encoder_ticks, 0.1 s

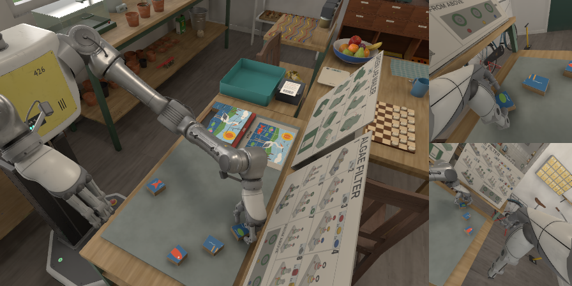R joints 73 66 -38 129 -107 102 -108, 487 -179 342, 0 0 -100, 100 0 0, 104, tips 9 -10 133, 25 112 135, 7 113 135, -11 113 131. L joints 49 16 -23 65 55 -70 -8, 766 69 38, -18 -21 -96, -76 65 0, 31, tips 14 -19 124, 17 -84 126, 7 -47 80, -11 -43 71. Torso joints 771. Base. Camera 874 -339 835, -32 63 -70, 89 46 1
2875,2797,1620,3520,827,3205,818,104,9,-10,133,25,112,135,7,113,135,-11,113,131,2609,2226,1785,2789,2674,1252,1957,31,14,-19,124,17,-84,126,7,-47,80,-11,-43,71,771,0,0,2048

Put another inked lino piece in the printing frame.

2875,2797,1620,3521,827,3205,818,104,9,-10,133,25,112,135,7,113,135,-11,113,131,2605,2220,1782,2776,2671,1266,1948,30,14,-20,122,16,-82,124,7,-47,80,-11,-43,71,771,0,0,2048
